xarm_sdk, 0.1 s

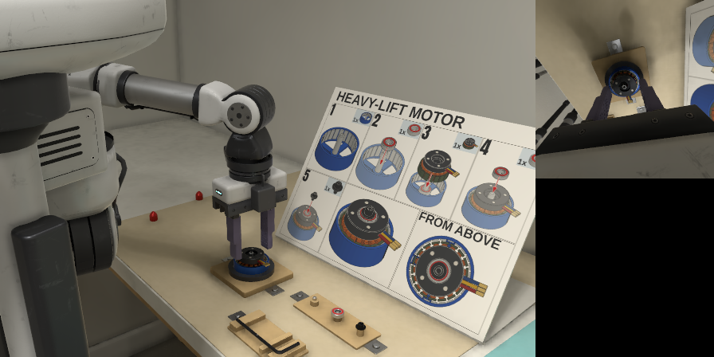R 541 -36 917, 1 -1 -100, 95 -30 1, 49. Base. Camera -76 -526 1332, 75 56 -36, 59 -80 0
arm.set_servo_cartesian([541.4, -36.3, 916.8, 179.5, 0.3, 72.4])
arm.set_gripper_position(379)
base.move(0.0, 0.0, 0.0)

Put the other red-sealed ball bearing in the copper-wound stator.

arm.set_servo_cartesian([537.3, -59.3, 927.8, 179.5, 0.3, 78.4])
